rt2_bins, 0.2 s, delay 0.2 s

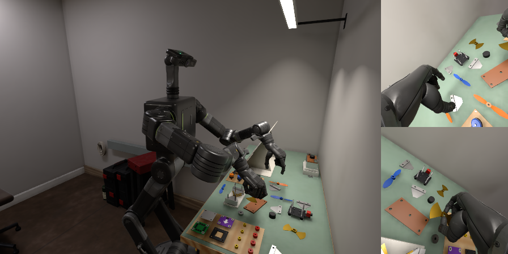R 426 -112 936, 1 0 -100, 95 -33 1, 3, tips 18 34 106, 18 59 108, 6 45 62, -10 42 56, -22 41 51. L 510 116 982, 0 -1 -100, -89 46 0, 44, tips 15 -6 125, 15 -87 126, 6 -44 74, -10 -40 66, -22 -39 59. Base. Camera 437 -945 1463, -34 91 -25, 94 35 0

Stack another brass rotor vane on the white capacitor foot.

0 106 147 124 128 129 142 255 128 128 128 128 128 128 128 128 128 128 128 128 128 128 128 128 128 128 128 128 128 139 128 128 128 128 128 128 128 128 128 128 128 128 128 128 128 128 128 128
